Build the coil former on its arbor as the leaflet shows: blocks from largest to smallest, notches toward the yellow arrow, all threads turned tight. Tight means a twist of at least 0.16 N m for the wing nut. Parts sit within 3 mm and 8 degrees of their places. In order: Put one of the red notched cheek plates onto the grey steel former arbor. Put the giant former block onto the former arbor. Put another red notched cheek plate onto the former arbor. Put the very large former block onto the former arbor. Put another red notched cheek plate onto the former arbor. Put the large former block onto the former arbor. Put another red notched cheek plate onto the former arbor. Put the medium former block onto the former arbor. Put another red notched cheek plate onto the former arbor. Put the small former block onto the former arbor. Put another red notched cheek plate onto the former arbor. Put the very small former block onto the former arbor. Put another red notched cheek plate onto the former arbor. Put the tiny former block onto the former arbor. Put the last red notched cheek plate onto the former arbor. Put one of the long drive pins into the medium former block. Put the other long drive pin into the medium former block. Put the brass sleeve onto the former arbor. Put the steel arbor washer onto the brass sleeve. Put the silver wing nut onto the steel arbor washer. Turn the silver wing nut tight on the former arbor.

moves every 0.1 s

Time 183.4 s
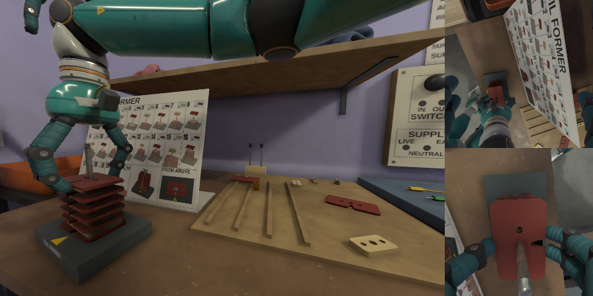C506 R444521309500600498455499411052t500467645i512535646m488535646e518465299 L418448338504599514559486579126t500575645i512426647m488426647e392428269 E497506

Rt500497500i500503500m500503500
Rt500497500i500504500m500504500
Rt500493500i500506500m500506500
Ri500503500m500503500
hold
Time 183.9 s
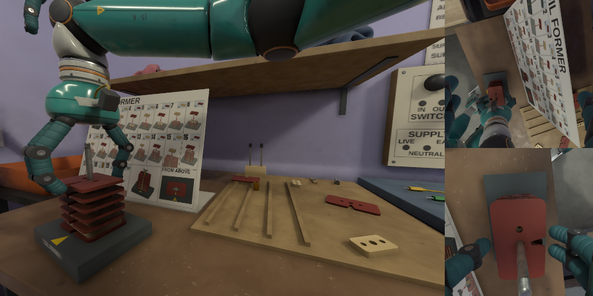C506 R444520309500600498455499411065t500459645i512541646m488541646e518465299 L418448338504599514559486579126t500575645i512426647m488426647e392428269 E497506

hold
hold
hold
R503493499
R508486496
R520482490
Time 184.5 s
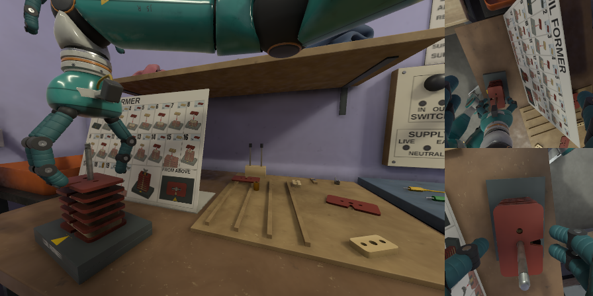C506 R447517307500600498455499411066t500458645i512541646m488541646e520464300 L418448338504599514559486579126t500575645i512426647m488426647e392428269 E497506

R534483485t500504500i500496500m500496500
R544488486500498500500t500512500i500488500m500488500
R549495489500495500500t500512500i500488500m500488500
R551502494500492500500t500507500i500493500m500493500
R552508498500490499500t500506499i500495499m500496499
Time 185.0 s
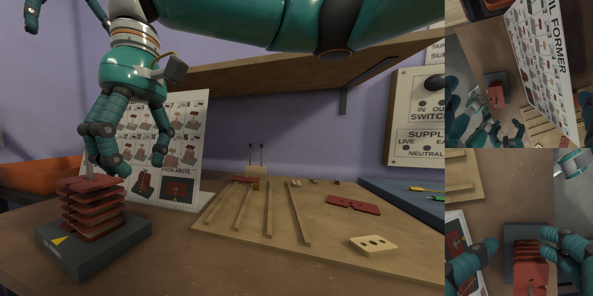C506 R471513302499600499463499407044t500469645i512530646m488530646e544461307 L418448338504599514559486579126t500575645i512426647m488426647e392428269 E497506

R552511499500490499500t500503500i500497500m500497500
R552511499500490500500t500505499i500496499m500496499
R552511499500490500500t500512497i500490498m500490498e552505498
R552511500500489499500t500501500i500499500m500500501e551503494
R551510500500489499500t500506499i500495500m500496500
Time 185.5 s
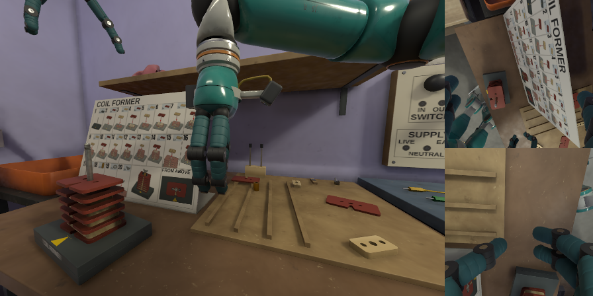C506 R497519301500600500480500402028t500478643i512523645m488524645e572465307 L418449338504599514560486579126t500575645i512426647m488426647e392428269 E497506

R551510500500490500500t500494502i500504501m500503501
R551511499500490500500i500503501m500502501
R551511499500490499500
R551510499500490499500
R552510500500490500500
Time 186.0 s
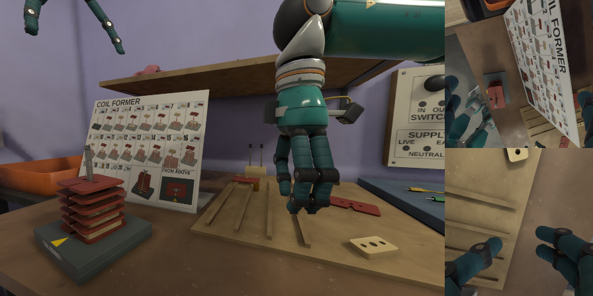C506 R527525300500600500501500400037t500473645i512526646m488527647e599468296 L418449338504599514559486579126t500575645i512426647m488426647e392428269 E497506

R552511500500490500500e547496464
R550512499500491500500e541494462
R546514499500492500500e536494462
R540516500501494499500
R529515500
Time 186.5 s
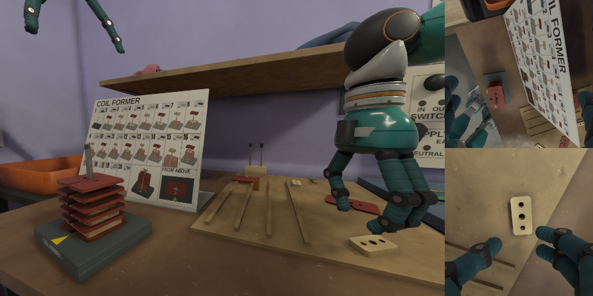C506 R552532300500600500515500401037t500473645i512526646m488527647e621465276 L418448338504599514559486579126t500575645i512426647m488426647e392428270 E497506

R518512500
R508506500
hold
R500500500
hold
R500501500
R500506500
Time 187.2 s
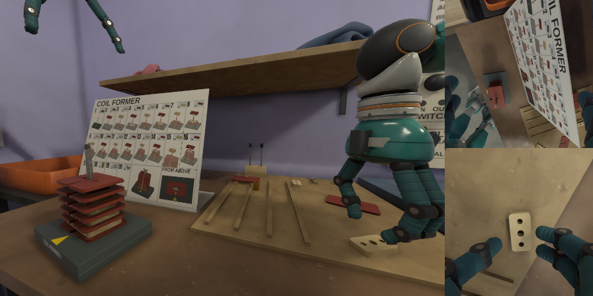C506 R555535300500600500515500401037t500473645i512526646m488527647e624465272 L418448338504599514559486579126t500575645i512426647m488426647e392428269 E497506

R500511499499499500500
R500514498
R500515499
R500513499
R500509500
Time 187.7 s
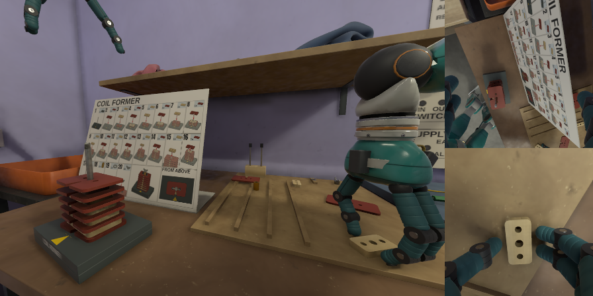C506 R555542299500600499516499401037t500473645i512526646m488527647e624468273 L418448338504599514559486579126t500575645i512426647m488426647e392428269 E497506

hold
hold
R500503499500500500500t500504500i500495500m500495500
hold
hold
Rt500504500i500495500m500495500
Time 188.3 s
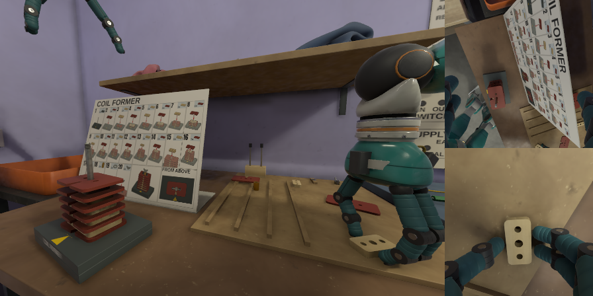C506 R555542299500600500516500401031t500475645i512523646m488524647e624469273 L418448338504599514560486579126t500575645i512426647m488426647e392428270 E497506

Rt500504500i500495500m500495500
Rt500504500m500495500
Rt500505500i500495500m500495500
Rt500499500i500501500m500498500
Rt500508497i500494498m500494498
Rt500517494i500488496m500488496
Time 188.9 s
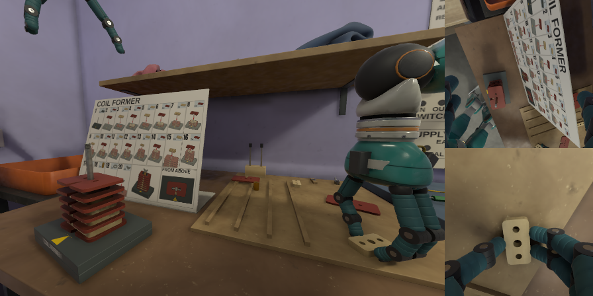C506 R555542299500600500516500401024t500478645i512519646m488519646e624469273 L418448338504599514559486579126t500575645i512426647m488426647e392428270 E497506

Rt500523491i500483494m500484494
Rm500484494
Ri500483494m500483494
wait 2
R500494500
R497485500
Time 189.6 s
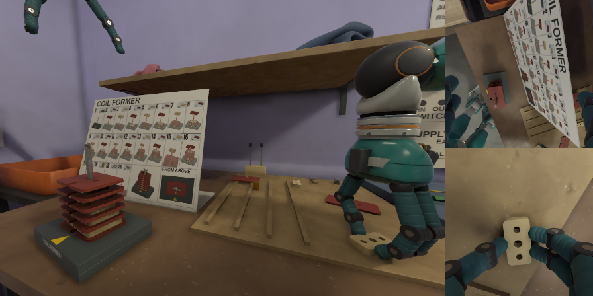C506 R555541299500600500516500401022t500479645i512518646m488519646e624468273 L418448338504599514559486579126t500575645i512426647m488426647e392428269 E497506

R484477502500503500500
R470473503500506500500
R458474503500508500500e471500535
R450477503500509500500e460499541
R447478504499509500500e454498541
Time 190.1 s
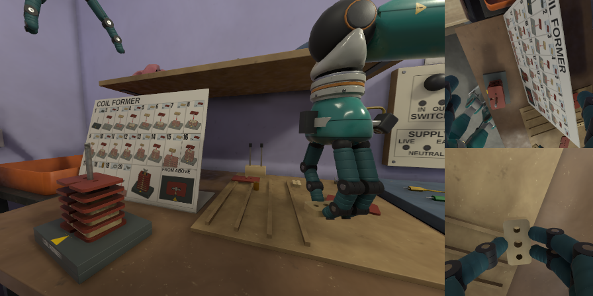C506 R538528301500600500505500400022t500479645i512518646m488519646e611467287 L418448338504599514560486579126t500575645i512426647m488426647e392428269 E497506

R448479504499509500500
R448479504500510500500
R448478504500510501500
R448478504500510501500
R448479504500510500500
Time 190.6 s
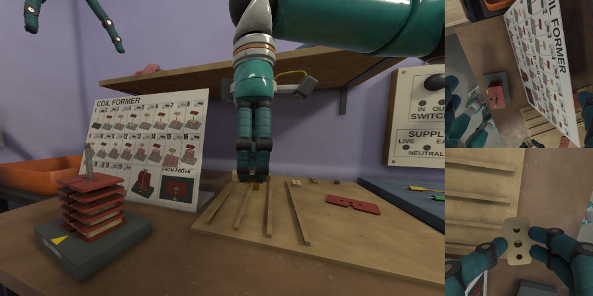C506 R507515303500600500485500401022t500479645i512518646m488519646e584464304 L418448338504599514560486579126t500575645i512426647m488426647e392428270 E497506

R447479503500509500500
R447479503500509500500
R448478504500510500500
R448478504500510501500
R448479504500509501500
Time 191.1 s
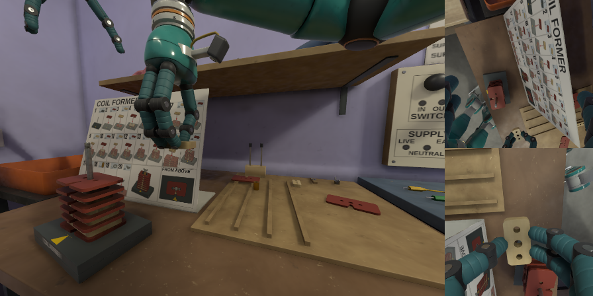C506 R481504305500600500468500405022t500479645i512518646m488519646e555457307 L418448338504599514560486579126t500575645i512426647m488426647e392428270 E497506

R448480504500509500500
R449484504500509500500
R450489503500508501500
R455495503501505501500
R461499503
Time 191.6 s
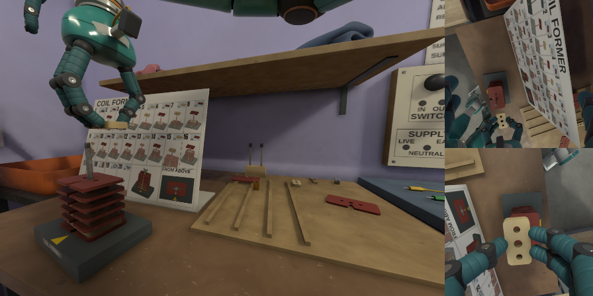C506 R452497308501600500455500411022t500479645i512518646m488519646e527452301 L418448338504599514559486579126t500575645i512426647m488426647e392428270 E497506

R469502503
R478503502
R488502501500500501500
hold
hold
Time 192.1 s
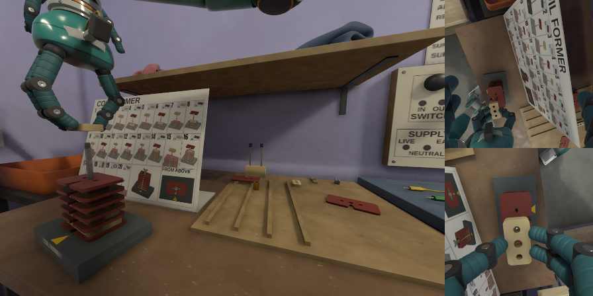C506 R444498308500600500455500411022t500479645i512518646m488519646e516452295 L418448338504599514560486579126t500575645i512426647m488426647e392428270 E497506

hold
hold
R500506501499501501500
R501511500499502501500
R501512500499502500500
